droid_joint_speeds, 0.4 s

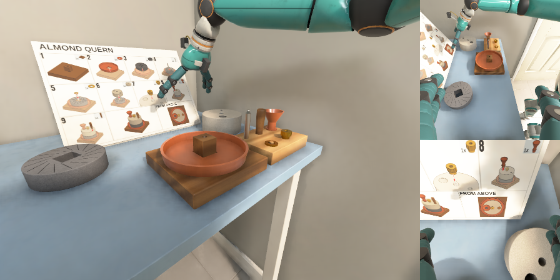R joints 84 60 -51 75 67 -65 112, 720 -282 933, 55 9 -83, 20 -98 3, 126, tips 0 -87 139, 12 87 139, -12 86 139. L joints 66 62 -3 109 -65 86 -116, 454 142 1131, 7 -83 -56, -100 -8 0, 126, tips 0 75 145, 12 -74 147, -12 -74 147. Torso joints 431. Base. Head -31 22. Camera 182 -48 1003, 80 -48 -37, -51 -86 0

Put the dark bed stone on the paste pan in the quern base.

[0.24, -0.29, -0.18, 0.11, 0.07, -0.37, 0.05, 0.00, 0.000, 0.018, 0.009, 0.000, -0.016, 0.006, 0.000, -0.015, 0.006, 0.01, 0.00, 0.00, 0.00, 0.00, 0.00, 0.00, 0.00, 0.000, 0.000, 0.000, 0.000, 0.000, 0.000, 0.000, 0.000, 0.000, -0.001, 0.000, 0.000, 0.000, 0.00, 0.00]
